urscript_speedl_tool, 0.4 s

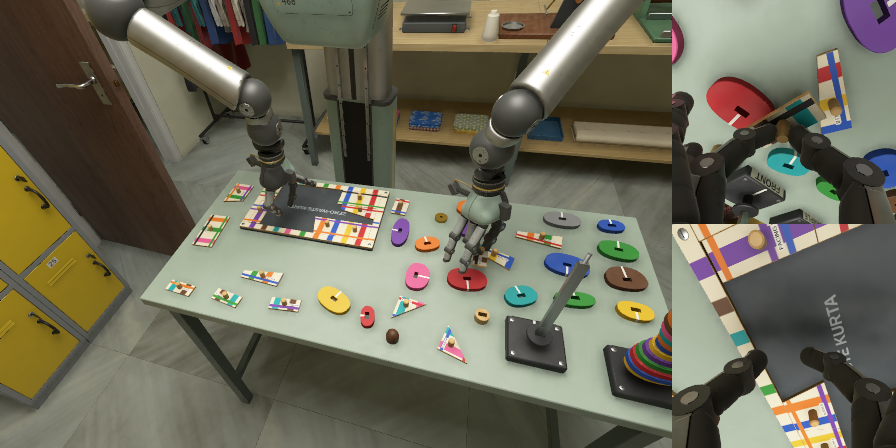R -198 637 706, -1 100 0, 55 1 84, 26, tips 0 -23 145, 23 103 129, 0 21 147, -23 103 129. L 260 629 519, 6 98 -17, 87 3 49, 7, tips 0 12 145, 23 -78 145, 0 -12 146, -23 -78 145. Base. Camera 1478, -7 71 70, 100 10 0

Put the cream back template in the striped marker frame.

speedl(in_tool([0.084, -0.060, 0.001, 0.00, 0.00, -0.52]), a=5) # right
rq_move(202) # right
set_thumb([0.000, 0.000, 0.000]) # right
set_index([0.000, 0.000, 0.000]) # right
set_middle([0.000, 0.000, 0.000]) # right
set_ring([0.000, 0.000, 0.000]) # right
speedl(in_tool([0.249, -0.127, -0.041, 0.12, 0.03, 0.66]), a=5) # left
rq_move(255) # left
set_thumb([0.000, 0.000, 0.000]) # left
set_index([0.000, 0.000, 0.000]) # left
set_middle([0.000, 0.000, 0.000]) # left
set_ring([0.000, 0.000, 0.000]) # left
set_base([0.000, 0.000, 0.000])
